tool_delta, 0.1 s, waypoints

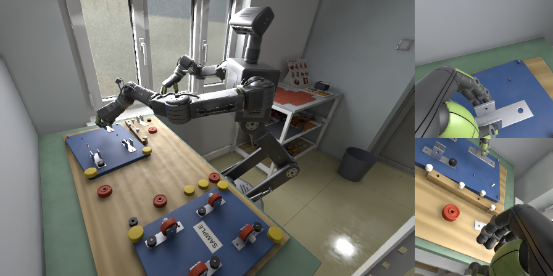R -184 391 1049, 1 100 -1, -88 0 -47, 27, tips 15 26 125, 21 67 125, 4 68 125, -12 68 122, -28 70 109. L -448 445 804, -32 89 32, 70 0 71, 23, tips 15 -27 124, 24 -64 125, 6 -65 125, -11 -42 56, -22 -41 51. Base. Camera 565, 4 52 85, 100 -8 0

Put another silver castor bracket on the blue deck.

R500501501500500500499t500500500i500500500m500500500r500501500l500500500 L522513529501500497486t504466486i498518494m499516493r501500500l500500500 B499501500
